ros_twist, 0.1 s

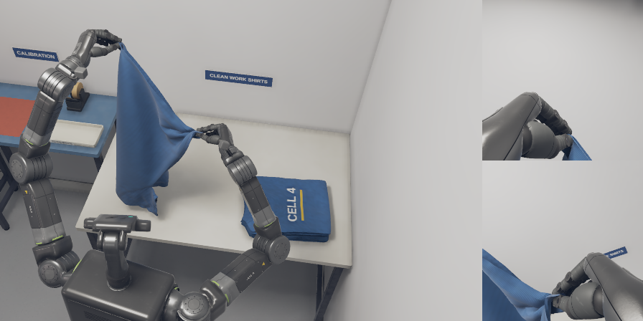R 522 -67 1332, 14 93 -33, 97 -6 24, 0, tips 14 41 125, 22 51 126, 5 51 126, -13 47 122, -28 49 110. L 534 191 1606, 78 -50 -37, -57 -34 -75, 0, tips 15 -41 125, 20 -53 126, 6 -49 126, -12 -47 122, -28 -49 109. Base. Camera -467 -479 2444, 63 17 -76, 31 -95 4

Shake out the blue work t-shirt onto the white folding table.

right_twist: {linear: {x: 0.005, y: 0.106, z: -0.088}, angular: {x: 0.20, y: 0.24, z: 0.11}}
right_gripper: {position: 0.000}
right_thumb: {thumb_x: 0.000, thumb_y: 0.000, thumb_z: 0.000}
right_index: {index_x: 0.000, index_y: 0.000, index_z: 0.000}
right_middle: {middle_x: 0.000, middle_y: 0.000, middle_z: 0.000}
right_ring: {ring_x: 0.000, ring_y: 0.000, ring_z: 0.000}
right_little: {little_x: 0.000, little_y: 0.000, little_z: 0.000}
left_twist: {linear: {x: 0.004, y: -0.025, z: 0.008}, angular: {x: 0.00, y: 0.00, z: 0.00}}
left_gripper: {position: 0.000}
left_thumb: {thumb_x: 0.000, thumb_y: 0.000, thumb_z: 0.000}
left_index: {index_x: 0.000, index_y: 0.000, index_z: 0.000}
left_middle: {middle_x: 0.000, middle_y: 0.000, middle_z: 0.000}
left_ring: {ring_x: 0.000, ring_y: 0.000, ring_z: 0.000}
left_little: {little_x: 0.000, little_y: 0.000, little_z: 0.000}
cmd_vel: {linear: {x: 0.000, y: 0.000}, angular: {z: 0.00}}
